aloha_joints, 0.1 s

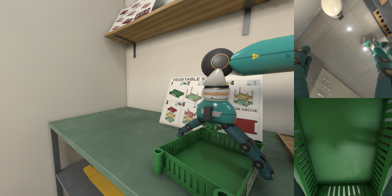R joints 79 65 -67 107 -94 86 28, 456 -223 896, 0 -1 -100, -86 -51 1, 126, tips 0 -102 126, 12 102 129, -12 101 129. L joints 99 134 -74 115 -66 101 -84, 234 522 1116, 0 0 -100, 0 -100 0, 126, tips 0 75 145, 12 -74 147, -12 -74 147. Torso joints 467. Base. Head -7 7. Camera 199 -12 1079, 98 -13 -12, -13 -99 0
[1.728, 2.340, -1.285, 2.009, -1.148, 1.758, -1.464, 1.00, 0.000, 0.075, 0.145, 0.012, -0.074, 0.147, -0.012, -0.074, 0.147, 1.385, 1.136, -1.177, 1.865, -1.646, 1.494, 0.490, 1.00, 0.000, -0.102, 0.126, 0.012, 0.102, 0.129, -0.012, 0.101, 0.129, 0.467, 0.000, 0.000, 0.000, -0.129, 0.117]

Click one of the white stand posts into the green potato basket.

[1.728, 2.340, -1.286, 2.009, -1.148, 1.758, -1.464, 1.00, 0.000, 0.075, 0.145, 0.012, -0.074, 0.147, -0.012, -0.074, 0.147, 1.401, 1.144, -1.166, 1.870, -1.627, 1.512, 0.491, 1.00, 0.000, -0.102, 0.126, 0.012, 0.103, 0.128, -0.012, 0.102, 0.129, 0.467, 0.000, 0.000, 0.000, -0.129, 0.117]
